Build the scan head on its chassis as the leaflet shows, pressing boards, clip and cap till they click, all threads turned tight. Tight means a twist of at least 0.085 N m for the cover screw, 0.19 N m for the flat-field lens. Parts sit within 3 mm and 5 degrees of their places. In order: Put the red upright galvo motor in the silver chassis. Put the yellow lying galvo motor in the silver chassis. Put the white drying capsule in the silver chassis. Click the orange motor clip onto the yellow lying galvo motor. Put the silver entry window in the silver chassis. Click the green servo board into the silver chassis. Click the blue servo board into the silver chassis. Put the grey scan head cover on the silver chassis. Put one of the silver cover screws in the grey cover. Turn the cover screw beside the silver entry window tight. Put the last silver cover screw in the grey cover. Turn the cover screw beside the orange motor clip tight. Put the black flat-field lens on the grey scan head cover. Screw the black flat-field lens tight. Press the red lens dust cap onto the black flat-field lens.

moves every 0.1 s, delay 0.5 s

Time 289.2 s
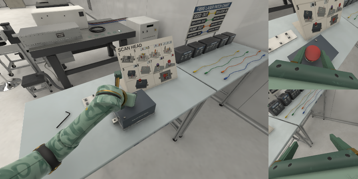C544 R645590315531564570592500460110e633537207 L491603345523569569595500468051e426607278

hold
hold
hold
hold
hold
L500493500
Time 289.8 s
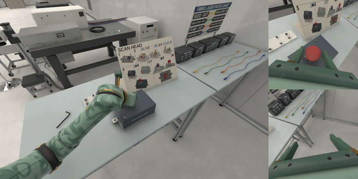C544 R645590316531564570592500460110e633537207 L491602345523569569595500468061e426607279

L498483500500500500519
L491471499
L483464497500500500524
L471463496e503495507
L462466495500500500511
L456472494
L455476494e461484508
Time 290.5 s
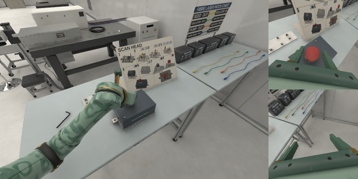C544 R645590315531564570592500460110e633537207 L490598345523569569595500468080e428605281

L458482494e445476507
L463487495e450478501
L471494496e467489494
L479499497e482497492
L488502498e492502493
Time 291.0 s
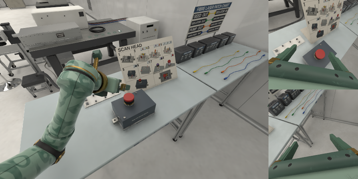C544 R645590316531564570592500460110e633537207 L472580342524568569594499467110e420601284

L494503499e498503495
Le500502497
hold
hold
L500501500
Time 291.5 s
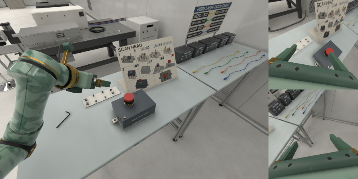C544 R645590315531564570592500460110e633537207 L456575340524568569595500468110e404596282

hold
hold
hold
hold
hold
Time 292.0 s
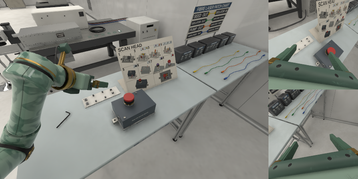C544 R645590315531564570592500460110e633537207 L456576340524568569595500468110e404597281

hold
hold
hold
hold
hold
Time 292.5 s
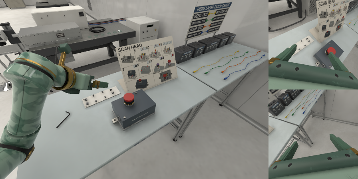C544 R645590315531564570592500460110e633537207 L456576340524568569595500468110e404597281

hold
hold
hold
hold
hold
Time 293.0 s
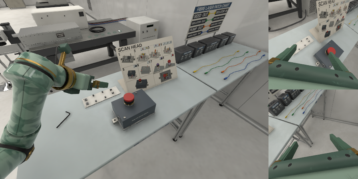C544 R645590315531564570592500460110e633537207 L456576340524568569595500468110e404597281

done
